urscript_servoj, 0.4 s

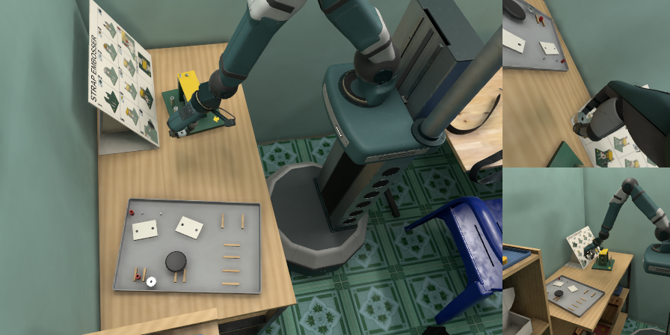R joints 4 35 123 -18 -24, 571 -39 141, 7 -25 -97, 97 25 1, 11, tips 16 28 124, 15 63 125, 7 45 63. Torso joints 719. Base. Camera 580 617 1083, -17 -46 -87, -97 21 8
servoj([0.0762, 0.6081, 2.1527, -0.3178, -0.4147])
rq_move(225)
set_thumb([0.016, 0.028, 0.124])
set_index([0.015, 0.063, 0.125])
set_middle([0.007, 0.045, 0.063])
set_torso([0.719])
set_base([0.000, 0.000, 0.0000])

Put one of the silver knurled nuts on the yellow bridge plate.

servoj([0.2660, 0.4870, 2.2667, -0.3014, -0.4229])
rq_move(255)
set_thumb([0.016, 0.037, 0.122])
set_index([0.017, 0.053, 0.122])
set_middle([0.007, 0.044, 0.063])
